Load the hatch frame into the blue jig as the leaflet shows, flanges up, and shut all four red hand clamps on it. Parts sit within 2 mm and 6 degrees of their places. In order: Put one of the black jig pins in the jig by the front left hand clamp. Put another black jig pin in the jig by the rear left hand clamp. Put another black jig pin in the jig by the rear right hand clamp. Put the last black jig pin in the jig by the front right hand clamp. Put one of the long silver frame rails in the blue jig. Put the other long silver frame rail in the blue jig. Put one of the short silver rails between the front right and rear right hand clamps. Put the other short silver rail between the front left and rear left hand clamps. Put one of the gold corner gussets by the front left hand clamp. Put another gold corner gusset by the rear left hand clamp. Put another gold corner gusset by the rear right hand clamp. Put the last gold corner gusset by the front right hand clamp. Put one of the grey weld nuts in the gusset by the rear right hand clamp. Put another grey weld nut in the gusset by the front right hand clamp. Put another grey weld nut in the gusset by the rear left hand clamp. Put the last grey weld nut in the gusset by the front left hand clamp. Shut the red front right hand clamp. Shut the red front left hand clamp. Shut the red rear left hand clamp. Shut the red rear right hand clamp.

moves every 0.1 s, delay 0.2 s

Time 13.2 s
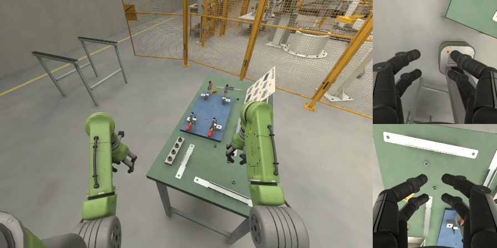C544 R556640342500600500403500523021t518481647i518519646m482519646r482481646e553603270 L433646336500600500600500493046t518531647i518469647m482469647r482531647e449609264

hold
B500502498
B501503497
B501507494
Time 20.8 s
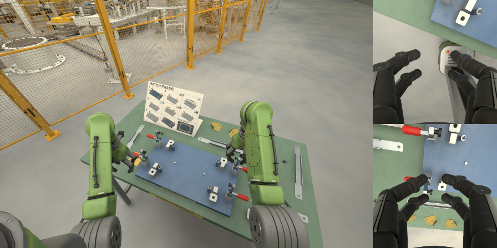C544 R556640342500600500403500523021t518481647i518519646m482519646r482481646e556603267 L433646335500600500600500493046t518531647i518469647m482469647r482531647e452609263

B522562527
B521559526
B519555523
B518550521
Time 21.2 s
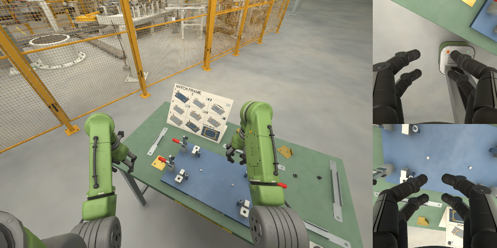C544 R556640342500600500403500523021t518481647i518519646m482519646r482481646e556603268 L433646335500600500600500493046t518531647i518469647m482469647r482531647e452609263

B516544519
B514537517
B511531513
B509524510
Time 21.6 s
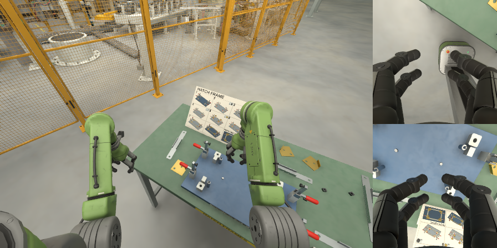C544 R556640342500600500403500523021t518481647i518519646m482519646r482481646e553603269 L433646335500600500600500493046t518531647i518469647m482469647r482531647e449609264

B506517507
B504509504
hold
hold
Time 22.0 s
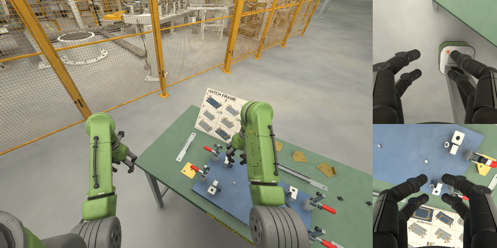C544 R556640342500600500403500523021t518481647i518519646m482519646r482481646e554603269 L433646335500600500600500493046t518531647i518469647m482469647r482531647e450609264

hold
hold
hold
hold
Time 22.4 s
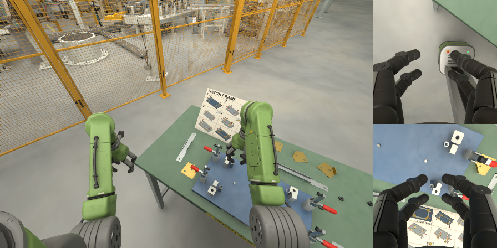C544 R556640343500600500403500523021t518481647i518519646m482519646r482481646e552603270 L432645336500600500600500493046t518531647i518469647m482469647r482531647e447609264

R506503497
R517507493e505509497
R532512486
R543515480500498500500
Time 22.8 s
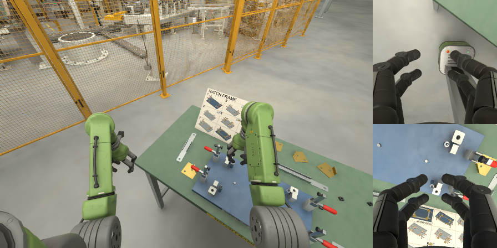C544 R558641342500600500403500523021t518481647i518519646m482519646r482481646e553603269 L433646336500600500600500493046t518531647i518469647m482469647r482531647e448609264

R552515473500492500500e512512483
R556512469500486500500e512511482
R557508466500481500500e511509483
R556506464500478499500e510506485
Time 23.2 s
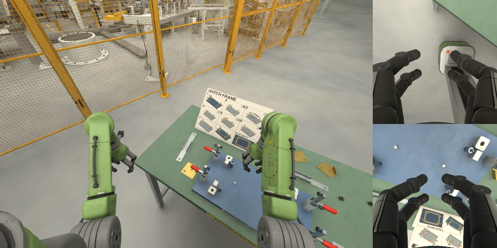C544 R575646334499600500401499516021t518481647i518519646m482519646r482481646e556608264 L433645336500600500600500493046t518531647i518469647m482469647r482531647e447609265

R556507463500476499500e510505486
R555508462500475499500e510505489 Le500499501
R553507460499476499500e510504490
R551505456499478499500e509502489
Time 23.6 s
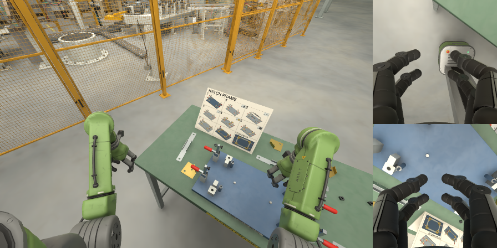C544 R596648321499600501401499490021t518481647i518519646m482519646r482481646e561611257 L433645336500600500600500493046t518531647i518469647m482469647r482531647e448609265

R547502451500483499500e508501488
R543499447500488499500e506501487
R539496444500493498500e505500487
R536495442e506500488
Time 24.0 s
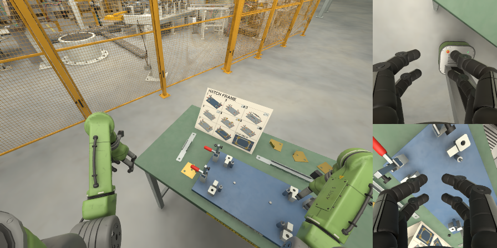C544 R616651304499600500408499460021t518481647i518519646m482519646r482481646e564612252 L433645336500600500600500493046t518531647i518469647m482469647r482531647e447609265

R533500441499500499500e507503489
R531509441e508506490
R526524448e506513490 Le500500501
R522536456e504519492 Le500499500
